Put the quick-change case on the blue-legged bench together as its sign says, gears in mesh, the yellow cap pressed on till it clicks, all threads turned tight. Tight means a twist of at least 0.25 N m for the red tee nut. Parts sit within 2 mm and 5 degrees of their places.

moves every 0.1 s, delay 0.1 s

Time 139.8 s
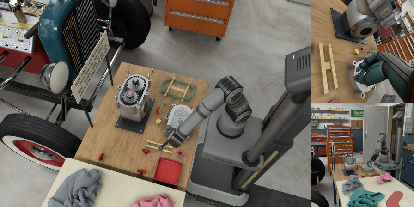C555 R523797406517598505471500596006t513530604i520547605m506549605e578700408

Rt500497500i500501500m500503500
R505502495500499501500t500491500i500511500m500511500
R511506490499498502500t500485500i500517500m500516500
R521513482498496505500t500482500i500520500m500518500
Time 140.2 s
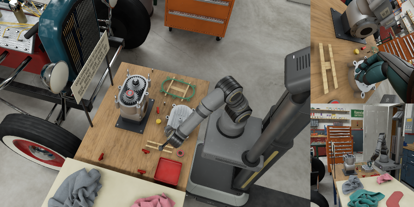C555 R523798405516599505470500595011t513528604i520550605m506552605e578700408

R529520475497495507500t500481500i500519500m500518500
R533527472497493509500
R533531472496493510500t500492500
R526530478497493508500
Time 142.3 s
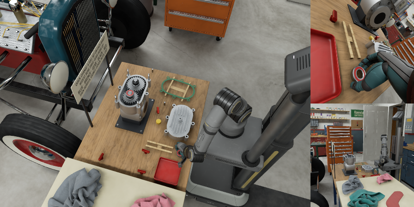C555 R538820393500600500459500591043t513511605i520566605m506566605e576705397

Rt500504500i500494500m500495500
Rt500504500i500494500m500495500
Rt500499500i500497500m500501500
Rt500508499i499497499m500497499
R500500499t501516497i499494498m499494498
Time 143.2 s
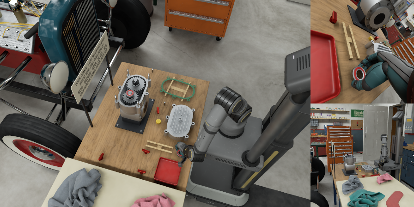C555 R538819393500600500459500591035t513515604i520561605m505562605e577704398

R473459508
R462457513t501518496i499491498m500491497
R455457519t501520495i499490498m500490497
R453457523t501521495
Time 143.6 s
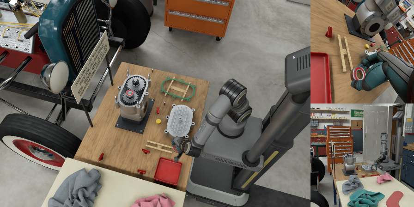C555 R530806395500600500459500591035t513514604i520561605m505562605e582699405

R454456527
R456455530
R459454533
R462454535
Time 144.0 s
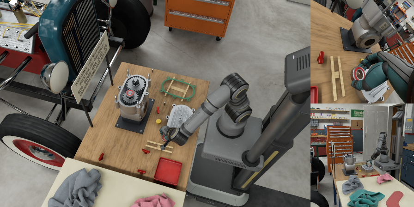C555 R515791404501600500459500591034t512515604i521561605m506562605e583697410

R466454537
R468454539
R472454542
R475453544
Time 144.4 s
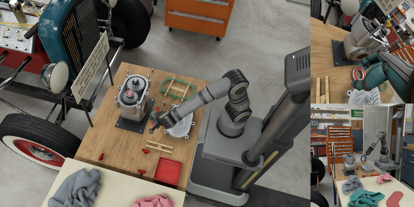C555 R502775416501600500459500591034t512515604i521561605m506562605e584696414

R478454546
R480455548
R482456550
R484458552
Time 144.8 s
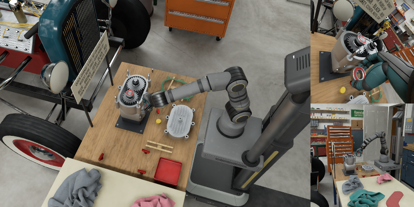C555 R493760432500600500459500591034t512515604i521561605m506562605e584696418

R486461555
R486466557
R483477556
R480489553
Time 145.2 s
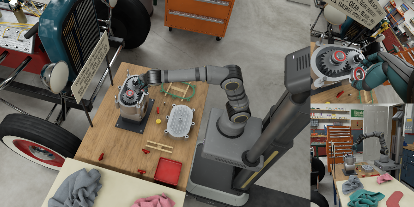C555 R487745453500600500459500591034t512515604i521561605m506562605e579698422

R477506543
R477519532t503521495
R481525518
R487523508
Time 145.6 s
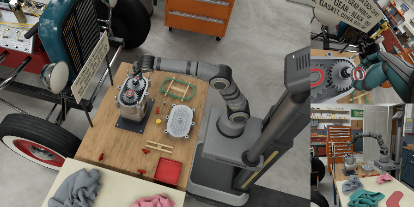C555 R480746466501600500459500591034t513515604i521561605m506562605e571702425

R494515502
R498507499
hold
hold
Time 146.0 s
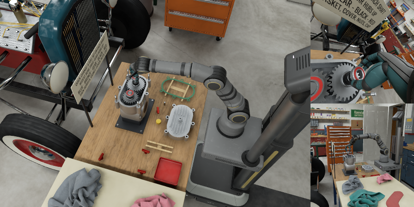C555 R476752469500600500459500591034t514515604i521561605m506562605e567705426

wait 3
R502500498
hold
hold
Rt501521495i498489498
hold
hold
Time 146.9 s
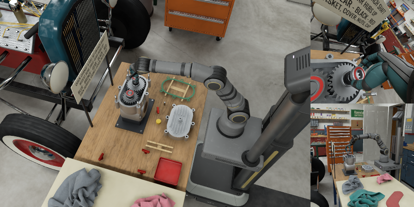C555 R476752469500600500459500591034t514515604i521561605m506562605e567704426

R501504497501500499500
R501508497501500497500
R501512497
R501513498501500498500
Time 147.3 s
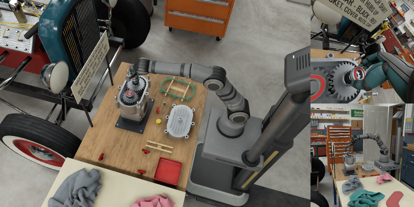C555 R476753468502600501459500591034t513515604i520561605m506562605e567705426

R501510499
hold
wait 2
Rt500511498i499495499m500495499
Rt500501500i500500501m500500501
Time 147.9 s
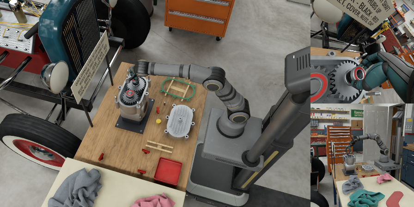C555 R476755468503600502459499591034t513515604i520561605m506562605e566705426

Rt500499500i500501500m500501500
Rt500499500i500502500m500502500
Rt500498500i500502499m500502499
Rt500498500i500503500m500503500
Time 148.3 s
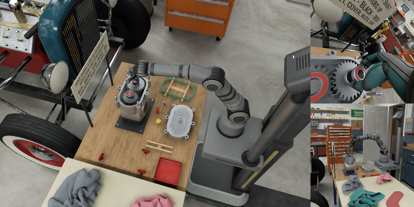C555 R476756468503600502459500591039t513512604i520563605m506564605e566706426

Rt500496500i500505500m500504500
Rt500497500
Rt500499500
hold
R501497498m500501500
R501492498500500501500
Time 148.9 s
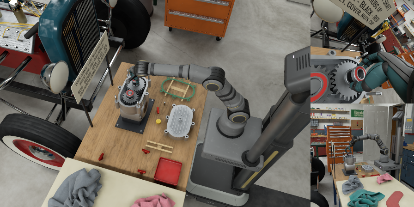C555 R476756468503600502459500591046t513510604i520568605m506568605e566705426

R501488498499500502500t499500500
R502486497499500503500
R502488497498500503500
hold
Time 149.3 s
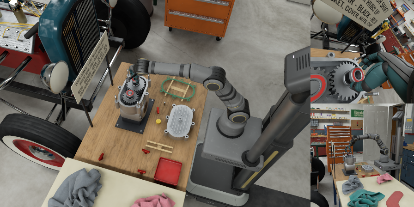C555 R476753468501600501459500591046t513510604i520568605m506569605e567705426

hold
hold
Rt500506500i500494500m500494500
Rt500512500i500489500m500489500
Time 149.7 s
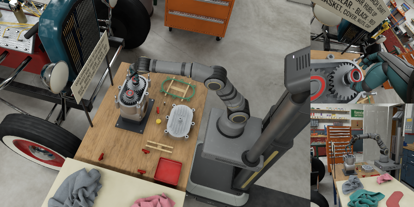C555 R476751468500600499459500591046t512510604i520568605m506569605e568704426

Rt500512500i500488500m500488500
Rt500502500i499499500m500499500
Rt501508498i499496499m500496499
Rt500502500i500498500m500497500
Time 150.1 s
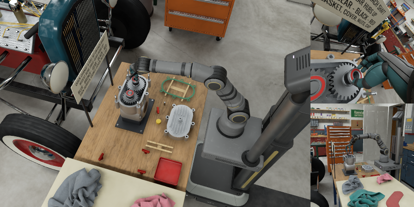C555 R476751468500600499459500591028t512519604i520559606m506559605e568704426

Rt500504499i500496499m500497499
Rt501509498i500494499m499495499
Rt500499500i500501500m499500500
Rt500505500i500498500m500497500
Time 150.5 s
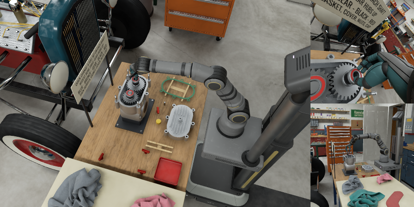C555 R476751468500600499459500591016t513526603i520554605m505555604e568704426

Rt499496502i500502501m500501501
Rt500503500i500498500m500498500
R501503499t500497501i500501501m500502501
R501508499i500501500
R501513499
R501517498
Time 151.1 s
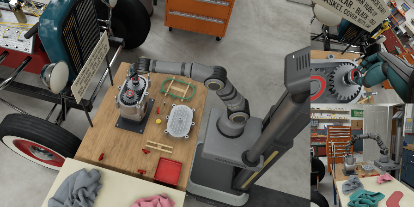C555 R476752468500600499459500591018t513525604i520555606m505555605e568704426

R501522498
R501523498
R501523498t499498500
R501520498
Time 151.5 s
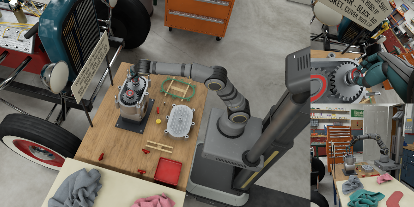C555 R476755468498600500459499591018t513524604i520555605m505555605e567704426

Rm501501501
Ri500501501
Rt500504500i500499500m500499500
Rt501512497i499495499m500495499
Rt501519494i499491497m499492497
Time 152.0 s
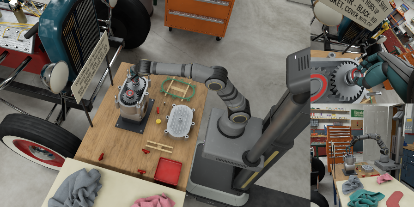C555 R476755468498600500458499591018t513524604i520555605m505555604e567704426

hold
R502517496t501509497i499493499m500497499
R503510494t499485505i500503503m501509504
R503501494t499481506i501508504m501513504
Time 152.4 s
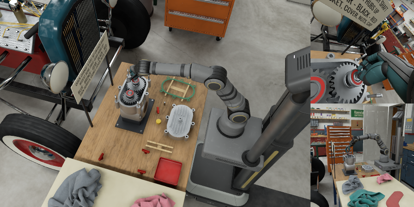C555 R476756469497600501459498591000t514540599i519551602m505548602e568704426

R503490497i501508504m501514504
R503480502t499489502i501507502m500511503
R505476515500500499500t499493501
R509480528501500500500t500498500i500499499m500498499
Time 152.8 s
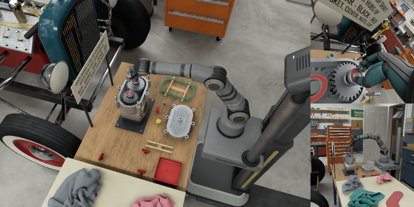C555 R476752469500600500459500591026t513522605i520559606m506562607e568704427

R513493543m500495499
R516506553t500501500
R518517558501500501500i500499500
R519526558502500501500
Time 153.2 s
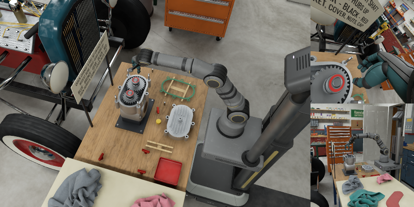C555 R479749481500600500459500591025t513521605i520558606m506558606e568705430

R519534555
R519540551502500501500
R519545547502500501500
R519549544503500501500
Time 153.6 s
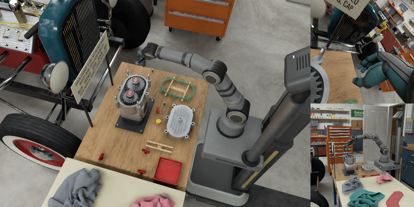C555 R485759500499600502459498591024t513521605i520558606m506558606e568706437

R519551541
R518553539503500501500
R517554538
R517555538502500501500
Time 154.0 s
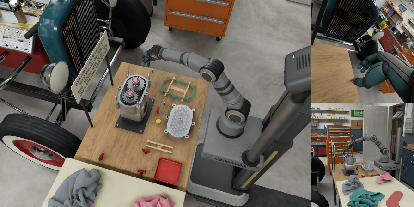C555 R490776516498600504459495591024t513521605i520557606m506558606e566710443

R516554539502500501500
R515552539503500502500
R512549536
R510544531503500501500
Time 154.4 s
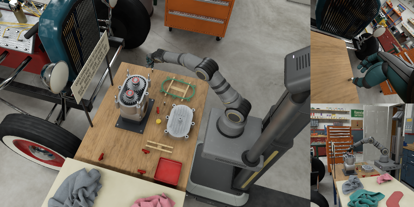C555 R495794529497600506459493591024t513521605i520557606m506558606e562718451

R507536522502500501500
R505526513
R503515505
hold
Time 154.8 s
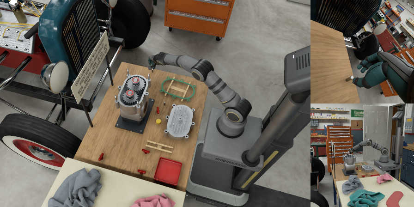C555 R498807539496600508459491591024t513521605i520557606m506558606e560727457

hold
R501500498
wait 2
R501507498
R501515497501500500500
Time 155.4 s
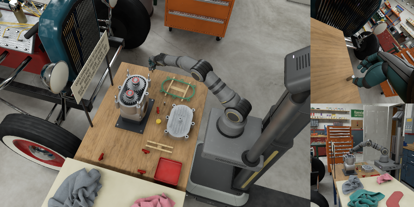C555 R498809539496600509459490591024t513521605i520557606m506558606e559728458

R501521497
R500521497t500503500i500496500m500496500
R501515498t500505500i500494500m500494500
R501509498t500505500i500493500m500494500
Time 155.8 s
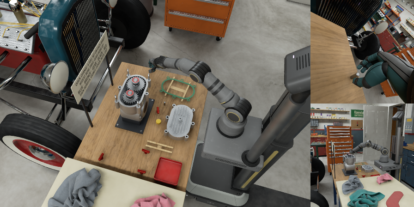C555 R498814539496599509459490591023t513522605i520557606m506557606e557731458

Rt500505500i500493500m500494500
Rt500505500m500495500
Ri500498499m500498499
Rt500505499i499496499m500497499
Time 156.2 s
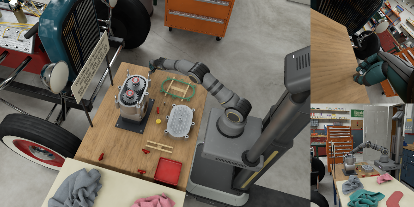C555 R498817539496599509459490590009t513528605i520549606m506550606e557733458

Rt500503500i500499500
Rt500504499i499498500
Rt500507498i499496499m500496499
hold
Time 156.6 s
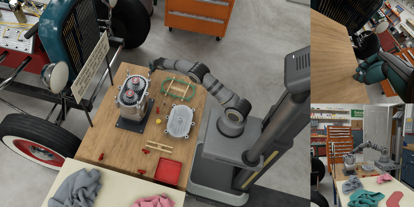C555 R498817539496599509459490591005t513530605i520547606m506548605e557733458

Rt500505498
R501499498t500504499i500498499
R501493498t500503499m499498499
R501485498t500503499
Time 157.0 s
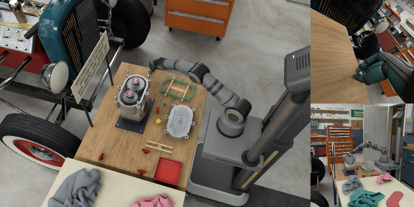C555 R498817539496599509459490591003t513531604i520546605m506547605e557733458

R500472495500499500500t500503499i500499500
R499460490500497500500t500502499
R496450481500495500500t500504499
R493445473500493500500i499498499
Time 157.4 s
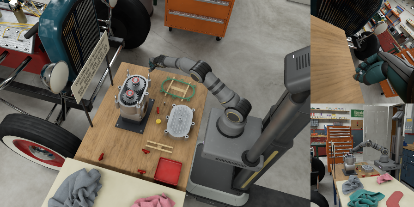C555 R497809538496599509458490590004t513530604i520546605m505547605e559728457

R490443466500492500500t500505499m500498499e518468487
R489444462500492500500t500504499e519470486
R489445459500491500500
R488447458500491500500
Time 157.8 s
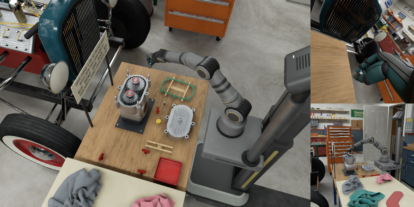C555 R494791529495599509450490586003t513531605i520546605m505547605e565715451

R487448456500490500500
R486450455500490499500
R485452453500489499500
R483453452500489500500
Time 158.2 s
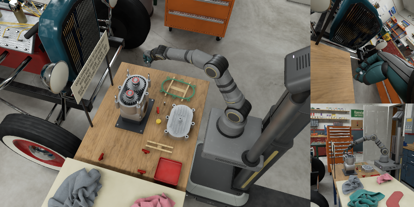C555 R489771513494599509440490579003t513531605i520546605m505547605e573705443

R482456450499489500500
R480458449499489500500
R477463447500488500500
R474468446500488500500
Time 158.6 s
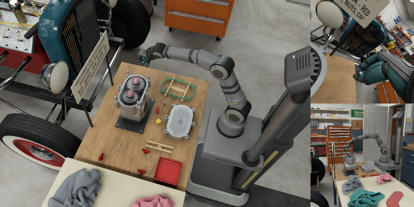C555 R484758499493600507431490572003t513531605i520546605m505547605e576702439

R469476444500487500500
R466484444500487500500
R461496446500486500500
R459506450500486500500
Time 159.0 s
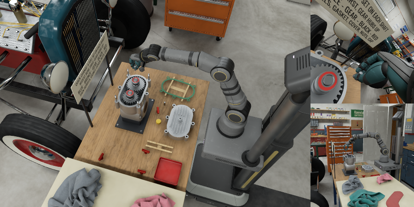C555 R473748478492600506420490560003t513531605i520546605m505547605e573702434

R460515458500487500500
R464521466500488501500
R474522476500491501500
R483519485500493501500
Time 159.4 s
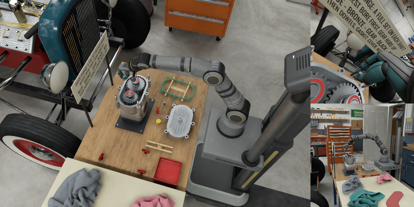C555 R460752466492600505413490548003t513531605i520546605m505547605e566707434

R492512492
hold
hold
hold
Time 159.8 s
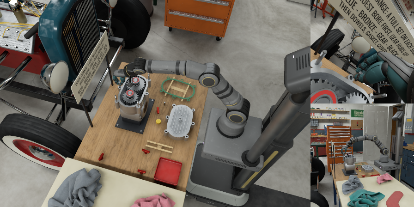C555 R456757462491599505410490543003t513531605i520546605m505547605e563709435

hold
R501505499500500499500
R501510499500500498500t499503499
R501514499500500497500
R501514499
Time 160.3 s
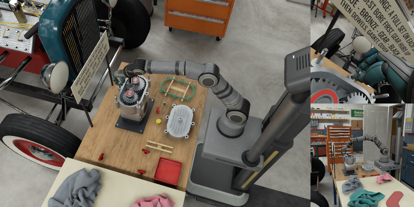C555 R456759462492600504410491543003t513531605i520546605m505547605e563710435

R501510499
R502506499500500500500t500505499m500497499
Rt500506498i500498499
Ri500497499
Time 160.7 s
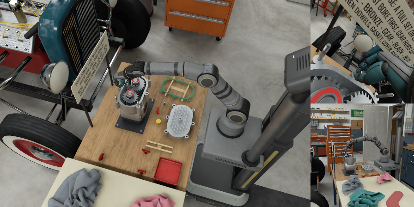C555 R456762462493600504410492543003t512531604i520546605m505547605e562711435

R501501498
Rt500504499i499498500
Rt500502500i500499500m500498500
Rt500500501i500501500m500499500
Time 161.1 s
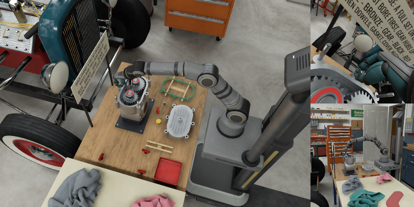C555 R456762462493600504410492543002t512531604i520545605m505547605e562711435

Rt500499500m500501500
Rt500499500i500502500m500502500
Rt500498499i500503500m500503500
Rt500497500i500504500m500503500
Rt501494500i500507500m500507500
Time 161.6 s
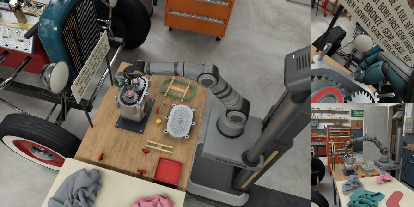C555 R456762462494600504410492543006t512529605i520547605m505549606e562711435

hold
hold
hold
hold
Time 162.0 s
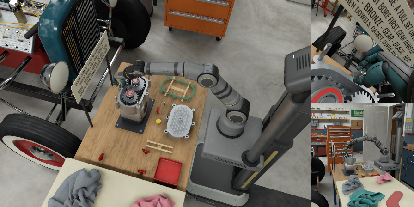C555 R456762462493600504410492543018t512524605i520554605m505555606e562711435

hold
R501497499t500495500i500505501m500504500
R501492499t500490500i500511501m500510500
R501486499t500489500i500512500m500510500
R501482498
R498483500
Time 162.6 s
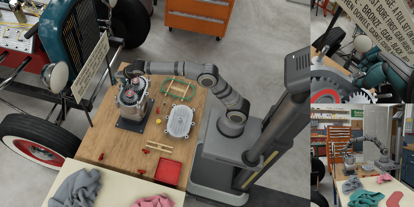C555 R456759462493600504410492543037t512515605i520564606m505564606e562711435

R492487503500500501500
R487493506500500502500
R485497508
R488500506
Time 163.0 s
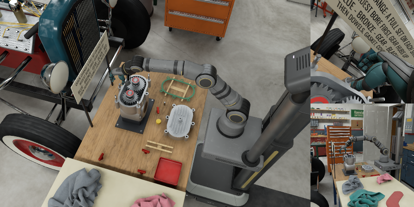C555 R453755464493600504410492543042t512512605i520567605m505566606e559713436

R493501503500500501500
R498504500
R501509499
R501514499
